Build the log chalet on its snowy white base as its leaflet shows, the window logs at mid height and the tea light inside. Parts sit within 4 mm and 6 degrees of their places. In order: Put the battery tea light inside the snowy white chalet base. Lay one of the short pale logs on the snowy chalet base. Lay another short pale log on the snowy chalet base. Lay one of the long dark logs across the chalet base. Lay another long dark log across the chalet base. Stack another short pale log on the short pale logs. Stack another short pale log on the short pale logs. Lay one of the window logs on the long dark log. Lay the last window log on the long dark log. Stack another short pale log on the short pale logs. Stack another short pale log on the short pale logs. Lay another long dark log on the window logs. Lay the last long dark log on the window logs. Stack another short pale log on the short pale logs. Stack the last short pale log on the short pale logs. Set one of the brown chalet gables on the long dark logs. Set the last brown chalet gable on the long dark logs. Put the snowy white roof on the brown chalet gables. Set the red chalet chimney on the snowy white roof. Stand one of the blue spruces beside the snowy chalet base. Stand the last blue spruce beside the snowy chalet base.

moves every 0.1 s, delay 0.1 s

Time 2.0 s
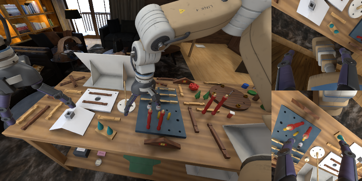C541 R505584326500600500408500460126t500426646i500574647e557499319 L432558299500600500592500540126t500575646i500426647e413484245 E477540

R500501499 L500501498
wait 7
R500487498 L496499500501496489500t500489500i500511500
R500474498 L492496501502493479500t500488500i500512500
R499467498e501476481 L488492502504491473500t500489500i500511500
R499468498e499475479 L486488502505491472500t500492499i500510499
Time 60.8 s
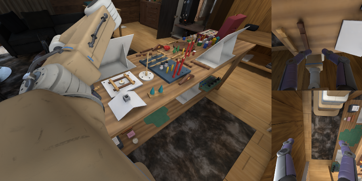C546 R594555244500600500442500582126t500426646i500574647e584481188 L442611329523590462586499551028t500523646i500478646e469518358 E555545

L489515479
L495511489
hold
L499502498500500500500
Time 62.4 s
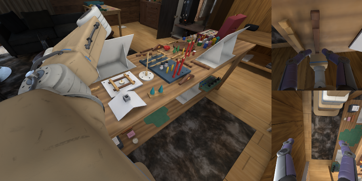C546 R595555244500600500442500582126t500426646i500574647e584481188 L436617319526587457586499551028t500523646i500478646e461525360 E555545

L500513499
L500520499499500500500
L501522499
L500519499
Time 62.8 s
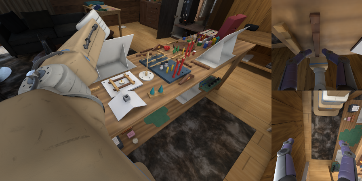C546 R595555244500600500442500582126t500426646i500574647e584481188 L436621319526586457586500551028t500523646i500478646e459528361 E555545

L500513499
L500507499
hold
hold
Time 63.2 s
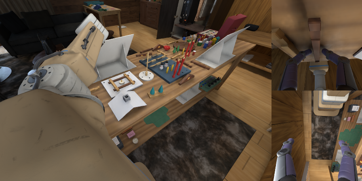C546 R595555244500600500442500582126t500426646i500574647e584481188 L437627319526586456586500551028t500523646i500478646e457531361 E555545

hold
Lt500495500i500505500
hold
Lt500495500
Lt500495500i500505500
Lt500495500i500505500
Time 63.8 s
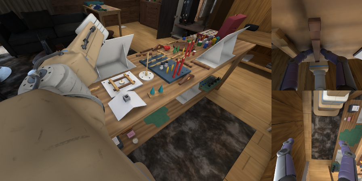C546 R595555244500600500442500582126t500426646i500574647e584481188 L437627319526586456586500551020t500518646i500482646e457531361 E555545

Lt500499500i500501500
Lt500492497i500512495
Lt500485493i500523489
L500498499t500483491i500526487
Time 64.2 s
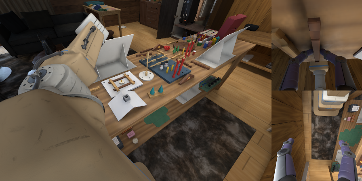C546 R595555244500600500442500582126t500426646i500574647e584481188 L437627319526586456586500551015t500516646i500484647e457531361 E555545

L500494500t500483492i500525488
L502485504501497501500i500524489
L504474512502493503500i500525488
L507465522503488504500i500526488
